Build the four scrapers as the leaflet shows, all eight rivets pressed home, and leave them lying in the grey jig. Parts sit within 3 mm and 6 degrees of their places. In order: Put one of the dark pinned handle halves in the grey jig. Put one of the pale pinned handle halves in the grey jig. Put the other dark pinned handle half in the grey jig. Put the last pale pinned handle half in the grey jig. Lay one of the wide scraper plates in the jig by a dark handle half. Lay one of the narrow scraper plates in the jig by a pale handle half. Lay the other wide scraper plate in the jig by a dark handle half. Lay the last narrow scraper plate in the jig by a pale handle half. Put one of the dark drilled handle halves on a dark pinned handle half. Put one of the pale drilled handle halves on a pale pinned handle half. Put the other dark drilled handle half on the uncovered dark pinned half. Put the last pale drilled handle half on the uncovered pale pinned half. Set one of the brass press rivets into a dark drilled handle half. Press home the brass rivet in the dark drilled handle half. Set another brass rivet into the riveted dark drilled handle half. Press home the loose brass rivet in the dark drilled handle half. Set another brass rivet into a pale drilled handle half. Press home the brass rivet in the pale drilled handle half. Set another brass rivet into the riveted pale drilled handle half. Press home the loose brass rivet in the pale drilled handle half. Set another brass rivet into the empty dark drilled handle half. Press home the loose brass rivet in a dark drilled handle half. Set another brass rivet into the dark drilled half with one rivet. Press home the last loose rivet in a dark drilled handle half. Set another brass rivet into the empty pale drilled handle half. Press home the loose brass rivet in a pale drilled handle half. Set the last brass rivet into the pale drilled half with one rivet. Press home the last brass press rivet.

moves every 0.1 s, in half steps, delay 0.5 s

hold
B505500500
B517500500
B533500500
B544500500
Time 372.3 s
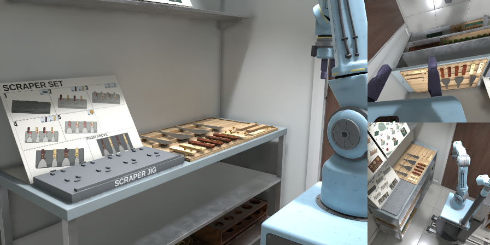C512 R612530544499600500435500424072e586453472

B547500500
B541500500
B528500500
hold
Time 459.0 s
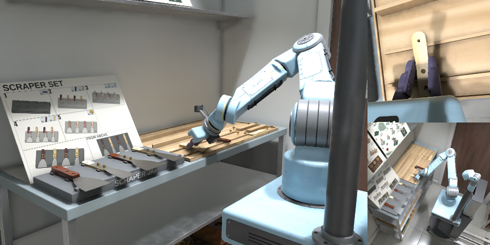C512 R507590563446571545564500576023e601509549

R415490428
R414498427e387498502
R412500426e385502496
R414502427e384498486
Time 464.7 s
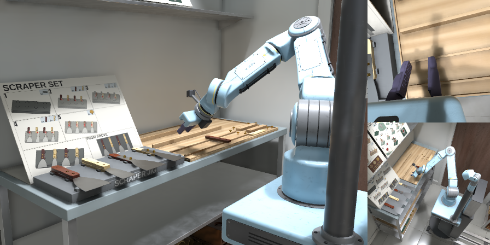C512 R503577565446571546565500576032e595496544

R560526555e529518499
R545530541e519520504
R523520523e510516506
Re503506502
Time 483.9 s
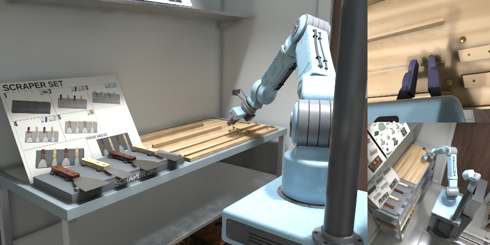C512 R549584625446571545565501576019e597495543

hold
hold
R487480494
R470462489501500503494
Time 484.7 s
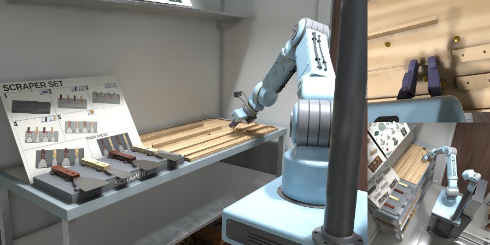C512 R551585627446571546565500576019e597497544

R451534480503500507500
R471532487
R484522492
hold
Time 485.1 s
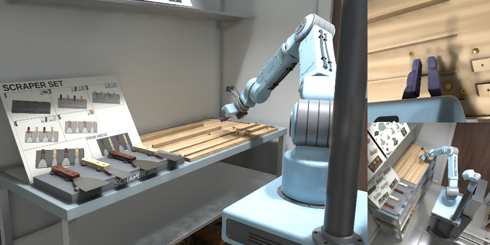C512 R538579621442565549565500576013e600495542

hold
hold
R488512504
R477524507e488528516
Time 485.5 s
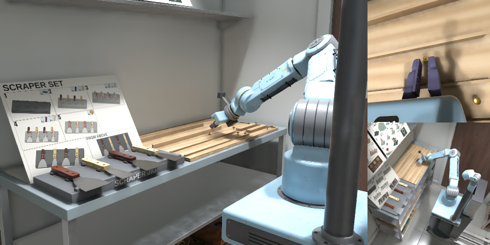C512 R529585618440562551565500576013e612511547

R482528506e491530515
R495518501e502522508
R500510500e505514503
R498506499e503510502
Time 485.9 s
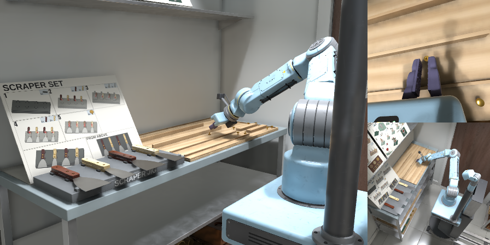C512 R528586618440562551565500576013e612512547

Re503502499
R501500498500500500487
hold
hold
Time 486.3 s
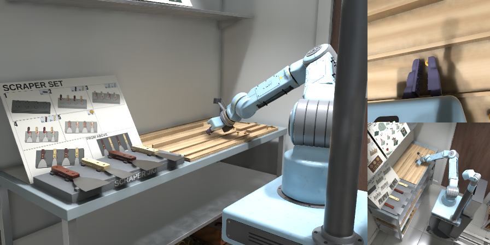C512 R525591618440562551565501576013e611518550

hold
hold
hold
R500496500
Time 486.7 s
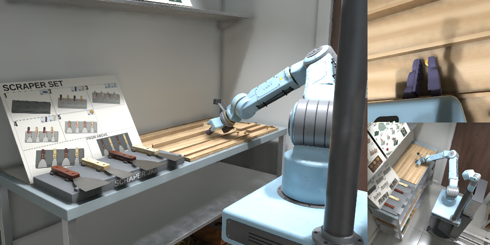C512 R525591618440562551565500576009e611519550

R500472500
R500446500504496498500
R503438495517484487500
R507446488529470475500
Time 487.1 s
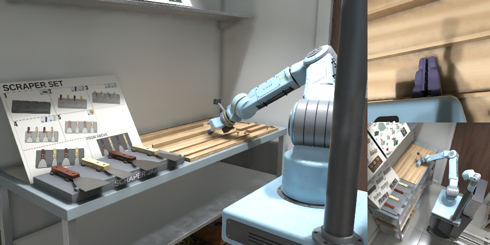C512 R525591618440562551565500576002e611519550

R509460485539460467500
R510472480546454462500
R511480481546454462500
R511482481546454462500
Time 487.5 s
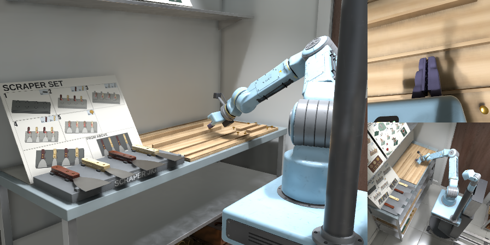C512 R525583618440561551562497578002e609512548

R511486481547454461500
R513492482546454462500
R513494482546454462500
R513496482546456462500
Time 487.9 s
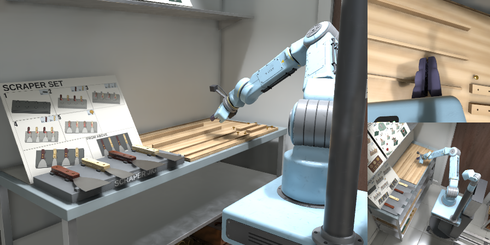C512 R527576614439561551531459586002e608501543

R515500483547456461500
R517502484546456462500
R517502484546454462500
R517502484547454461500
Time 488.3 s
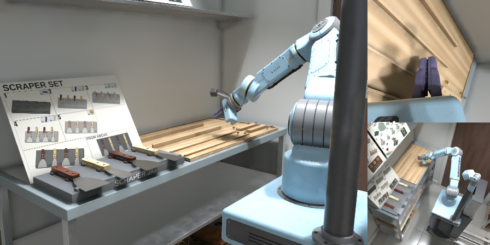C512 R530573610439560551485428568002e611497540

R517504484547454461500
R518506485547456461500
R518506485547456461500
R515504486546456462500
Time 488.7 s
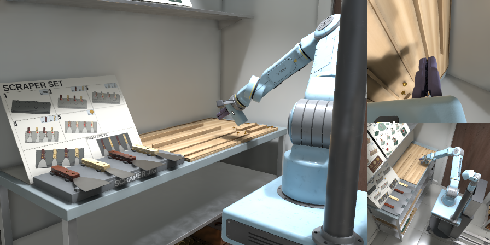C512 R534573606439560552446421528002e615496537

R516500489546456462500
R518498490546456462500
R516504489546456462500
R515518490541462467500
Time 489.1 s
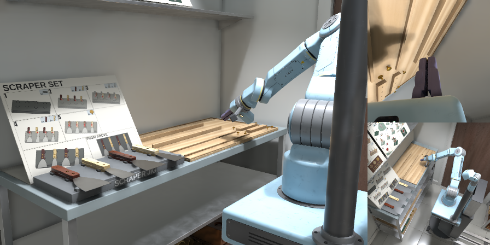C512 R537574603439560552423440478002e618495535

R509544494525476478500
R502564497510490492500
R500568500
R502558501500500500500
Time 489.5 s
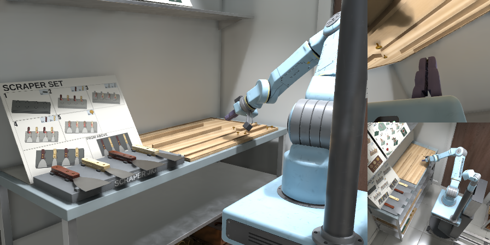C512 R541574600438559552426479436002e619493532

R500538500
R500522500
R501512498
R500512500
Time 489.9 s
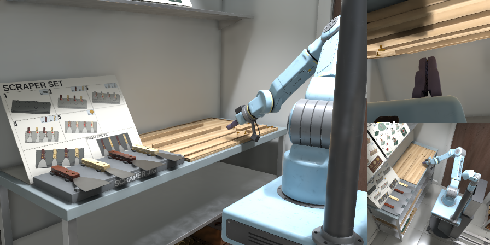C512 R543584599438559552436500423002e619496535

R500508500
hold
hold
R500504500
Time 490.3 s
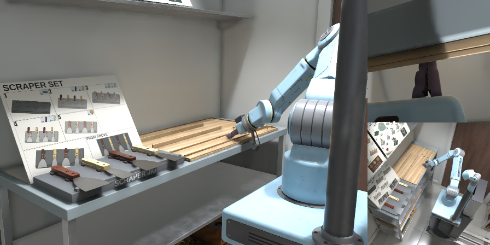C512 R543592599438559552436500423002e618502539

R500500500498500499512
hold
hold
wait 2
Re486488501
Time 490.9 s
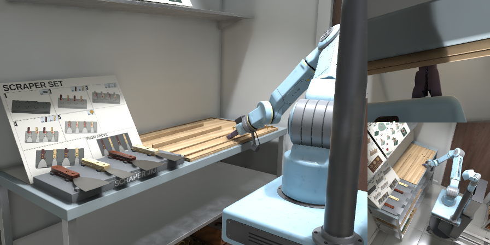C512 R543592599438558552436500423002e619503540

Re473480502
Re468478502
Re467478501
Re464478502
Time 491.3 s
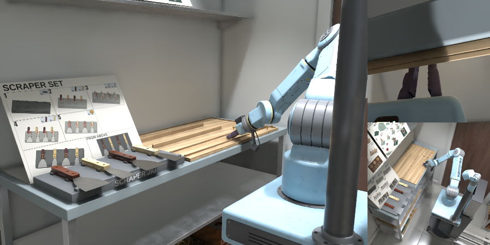C512 R543592599438559552436500423018e618503540

Re461478502
Re460480501
Re457480502
Re452480502
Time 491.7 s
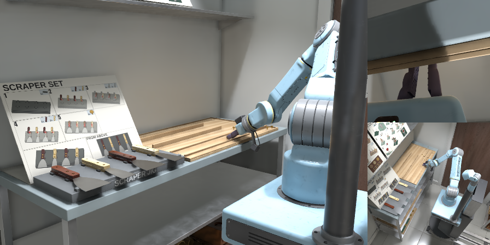C512 R543592599438559552436500423018e614499540

Re451482500
Re451484500
Re450486502
Re448488501
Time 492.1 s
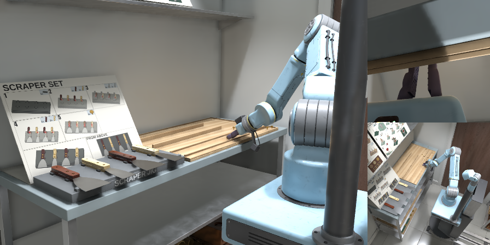C512 R543592599438558552436500423018e606495540

R500502500e446490500
Re446492500
Re446494500
Re446496500
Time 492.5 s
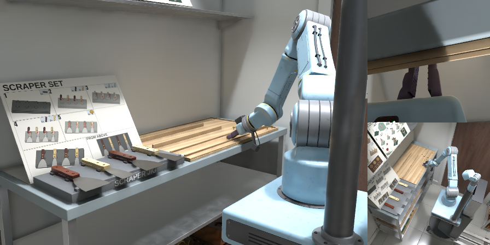C512 R543592599438558552436500423018e595491540

R498502499e449498499
R497500498e468498499
R495496497
R498476499
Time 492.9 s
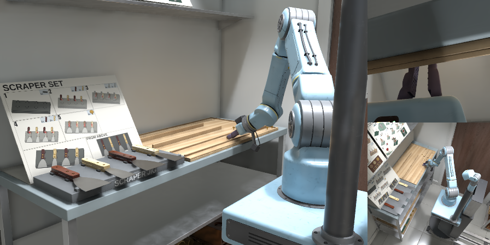C512 R543592599438558552436500424018e584489540

R498452499499500497500
R500426500500496496500
R502412501505492491500
R506440501517478475500
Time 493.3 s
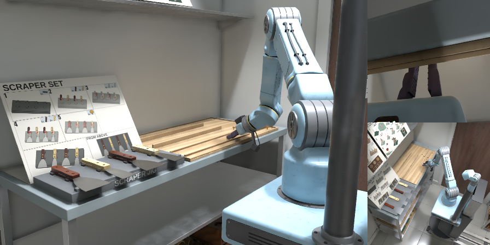C512 R543592599438558552435500424018e574488540

R506480501527462460500
R509510505529454452500
R509520505529452452500
R507522504528450454500
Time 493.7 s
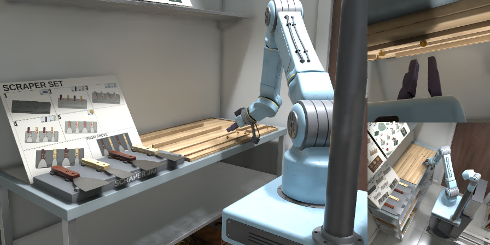C512 R542582599438559552436501423018e574481534

R507520504527448456500
R507512504525446454500
R505508503524446456500
R505504503522444460500
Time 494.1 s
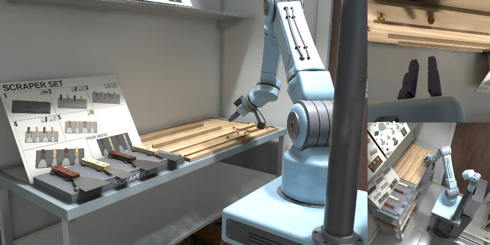C512 R544575599443566548461529413018e570475528

R505504503519444460500
R502502504519442460500
R502502501518440462500
R503502502516440465500
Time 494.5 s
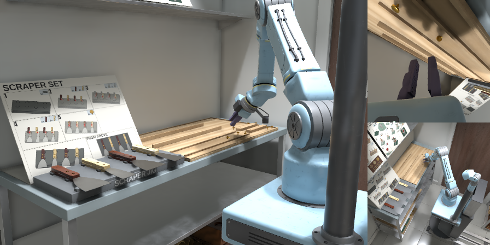C512 R545579600450576541511552416018e563477529

R502502504515438464500
R501502503514436466500
R500502500510434468500
R501502498507434469500
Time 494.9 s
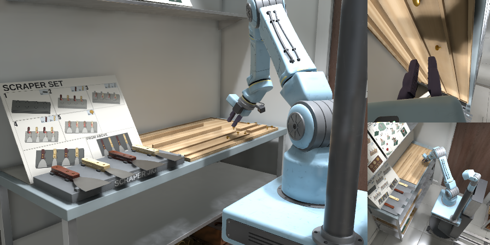C512 R546580601459584534560553441018e557478529

R502502501508434472500
R500502500507434474500
R503504499505434473500
R502504497501432475500
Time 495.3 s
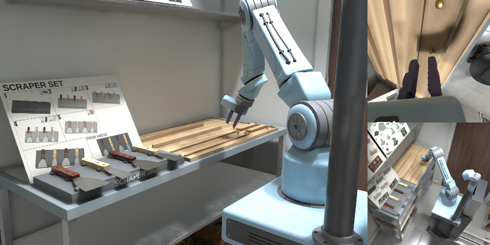C512 R547580601468591527591537483018e552479529

R500510496499434478500
R501528498500452484500
R500542500499470490500
R500530500
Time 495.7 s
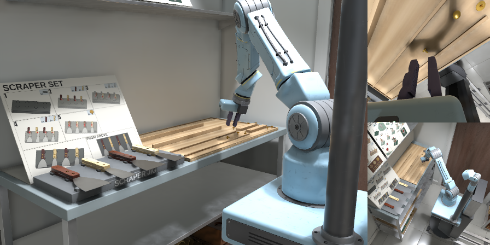C512 R547581601477596518593516534018e549481529

R501510498501498498500
hold
R500500500500500500500
R496500502
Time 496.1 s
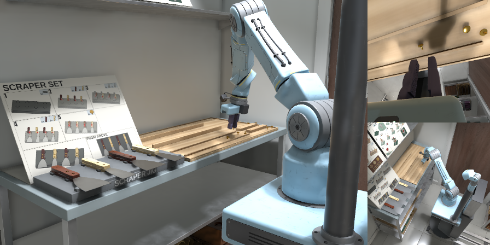C512 R547584601487598511569501573018e546484531

R480492502500496500500
R463488503500490500500
R459502506500490500500
R462520505500494500500
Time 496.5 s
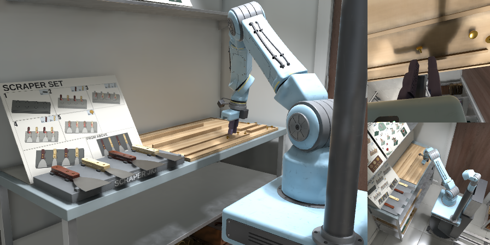C512 R547588600488599510564500576018e545486533

R477526503
R493520500
R503510499
R505504496
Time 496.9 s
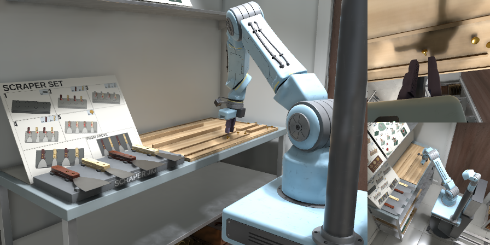C512 R543586601488599510562500579018e544487532

R508500495
R508496495
R507482500
R510468503
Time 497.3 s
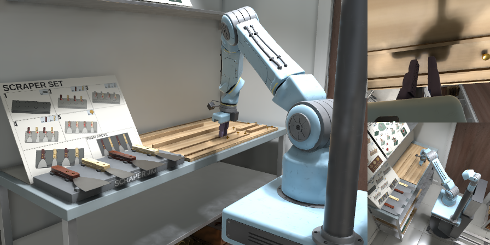C512 R538591602488599509560500580018e541490533

R524480503
R534500502
R524506503
R509502501
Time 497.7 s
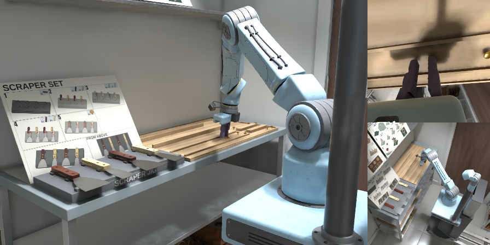C512 R539591601488599509559500580018e541489533

hold
R500500500
hold
R496504502496498495500
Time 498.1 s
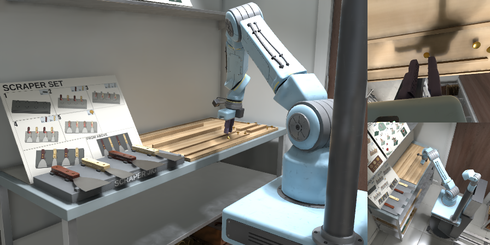C512 R544587601488599510560500580018e544487533

R496506502492498490500
R495508501489500487500
R495508501489500487500
R493508503491498488500
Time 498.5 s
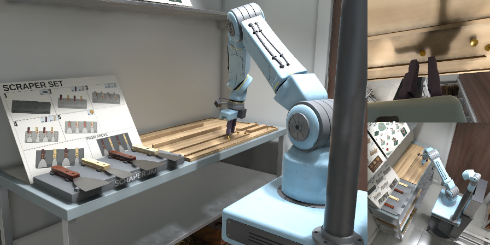C512 R545587601488599510560500580018e545487533

R493508503492498486500
R495508501492500486500
R495508501491500488500
R497512501
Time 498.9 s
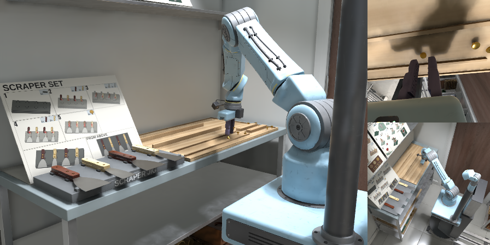C512 R544589602495600503559500581018e541490534

R498518499
hold
R498506499
hold
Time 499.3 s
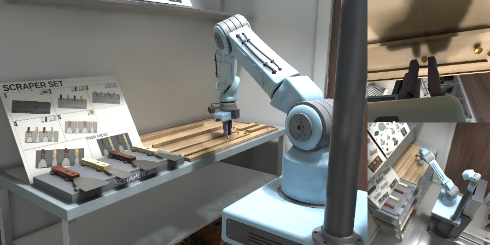C512 R543590602505600497558500581018e536496535

hold
R500500500500500500482
hold
hold
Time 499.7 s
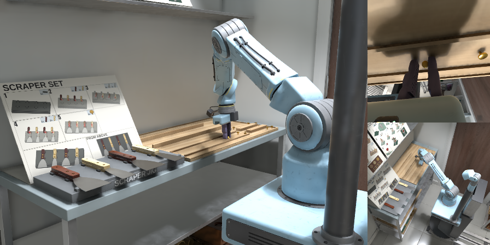C512 R543593602507600495558500581018e534499536

hold
hold
hold
R500496500
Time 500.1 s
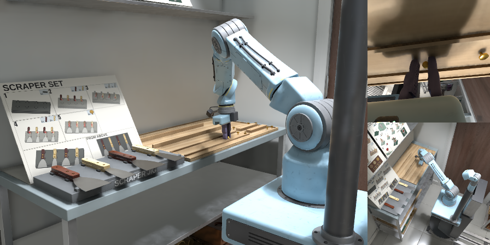C512 R542593602507600495558500581013e534499536

R500476500
R498454496
R485440482502500504500
R468442464506500506500
